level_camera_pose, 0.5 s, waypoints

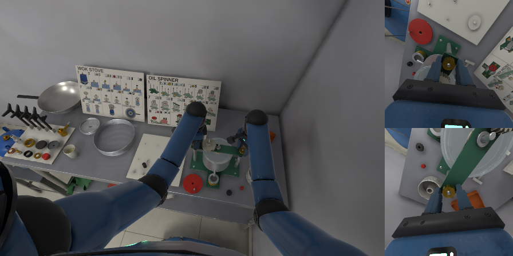R 232 759 425, 0 100 0, -51 0 86, 36. L 15 759 463, 0 100 0, -11 0 99, 36. Base. Camera 951, 0 81 58, 100 0 0
R558690356500600500449500586036 L504690366500600500489500599036 B500500500

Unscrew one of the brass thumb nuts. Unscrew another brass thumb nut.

R558690356500600500554499584036 L504690366500600500584500554036
